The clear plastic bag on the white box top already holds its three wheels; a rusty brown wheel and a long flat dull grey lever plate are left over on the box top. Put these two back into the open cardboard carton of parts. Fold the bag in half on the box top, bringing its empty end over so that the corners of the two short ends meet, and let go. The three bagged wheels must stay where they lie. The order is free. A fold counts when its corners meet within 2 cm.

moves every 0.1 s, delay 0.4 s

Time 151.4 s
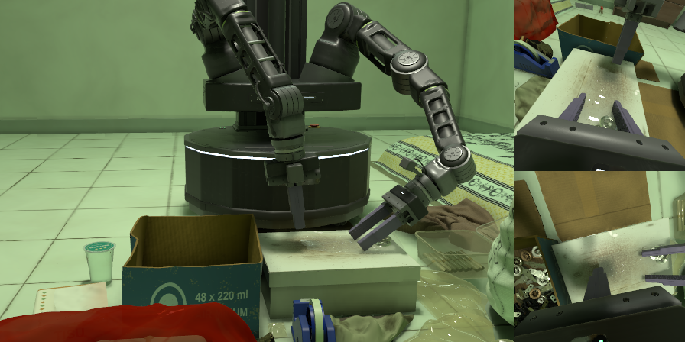C513 R523593541516599502598484512000e475468589 L553601539421561490487500599059e597514616

hold
hold
hold
hold
hold
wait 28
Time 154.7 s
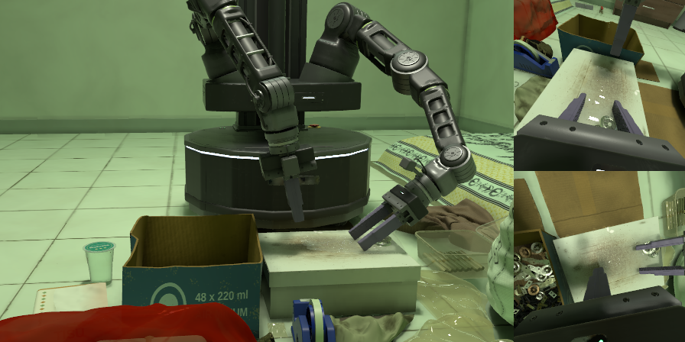C513 R522589539521598503597479512000e471468589 L553601539421561490487500599059e597514616

hold
hold
hold
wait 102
R501505496501500493524
R501509492502500485500
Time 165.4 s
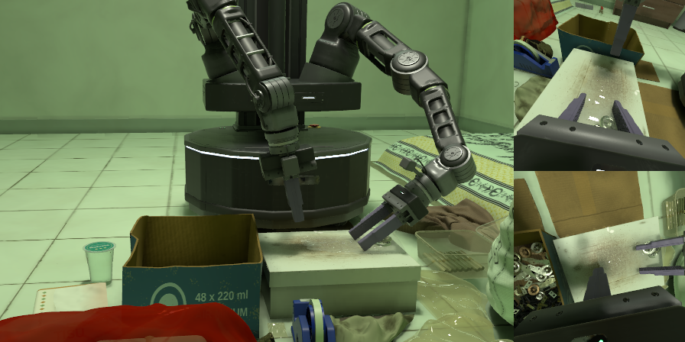C513 R522589539521598503597479512000e471468589 L553601539421561490487500599059e597514616

R500510491502500482500
R501509491502500482500
R502511492501500483500
R504513494501500484500
R506515495501500485500
R505515497501500487500
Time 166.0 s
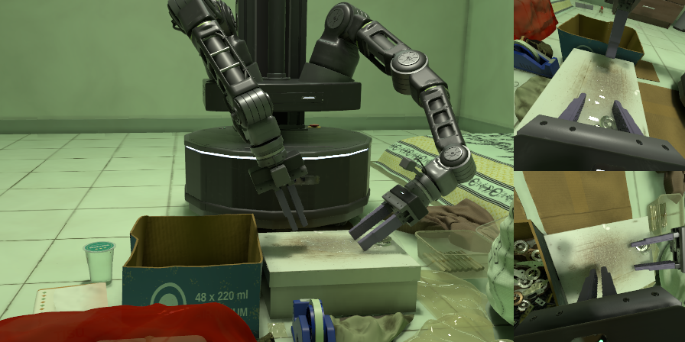C513 R523593536540591506591459511016e461477588 L553601539421561490487500599060e597514616

R503509499501501493500
hold
R501501500500500500500
hold
hold
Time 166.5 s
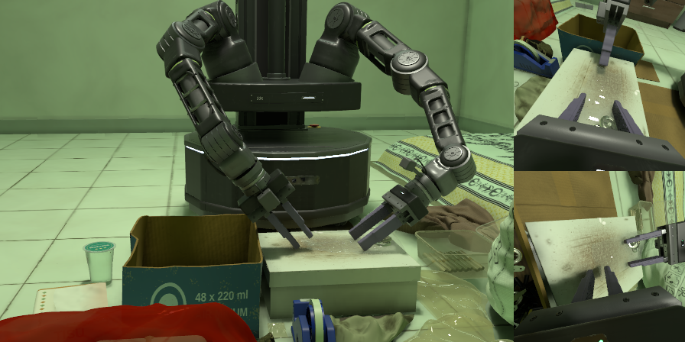C513 R525600533563577508576436510024e454498590 L553601539421561490487500599059e597514616

R500500500
hold
hold
hold
hold
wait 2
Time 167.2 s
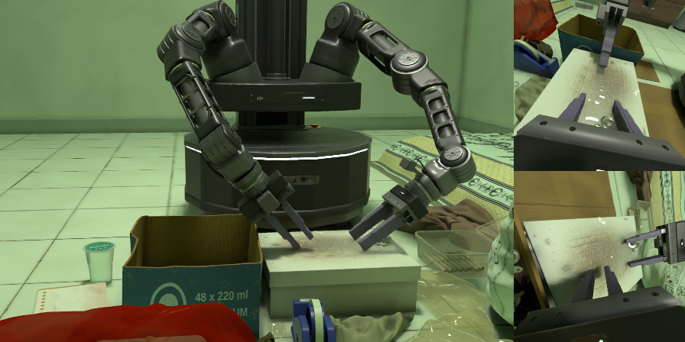C513 R525600533564577508576436509024e454499591 L553601539421561490487500599060e597514616

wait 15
R505500501
R510500501
R511500501
R510501501
R507500501
hold
hold
R500501500500500500497
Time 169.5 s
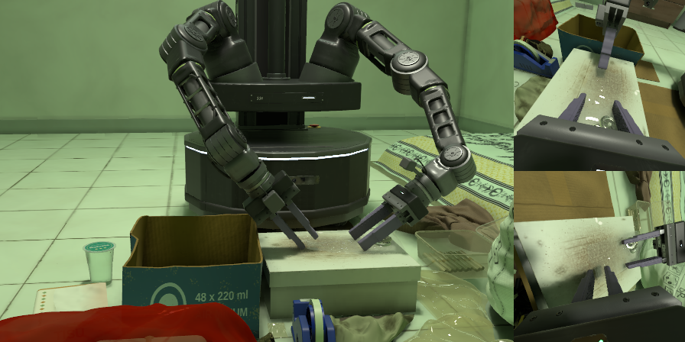C513 R528600533564577508576436509024e455499590 L553601539421561490487500599060e597514616

hold
hold
R500500500500500500497
R500500500500500500497
R500500500500500500497
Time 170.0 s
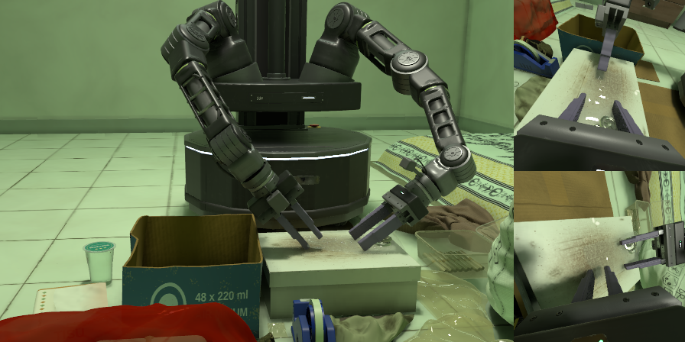C513 R530600534564577508576436509024e456499590 L553601539421561490487500599060e597514616

R500500500500500500497
R500501500500500500497
R500501500500500500497
R500500500500500500497
R500500500500500500497
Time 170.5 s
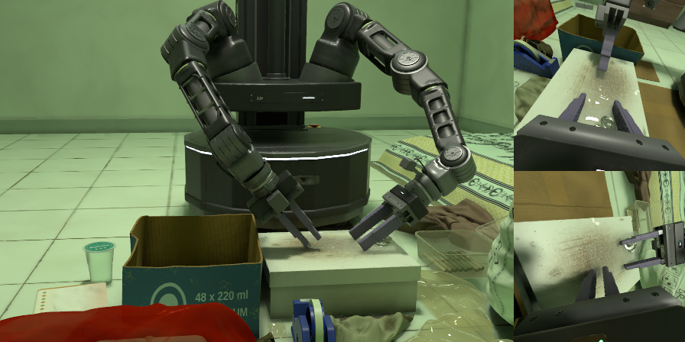C513 R530600534564577508576436509015e456499590 L553601539421561490487500599060e597514616

hold
R500501500500500500497
hold
R500500500500500500497
hold
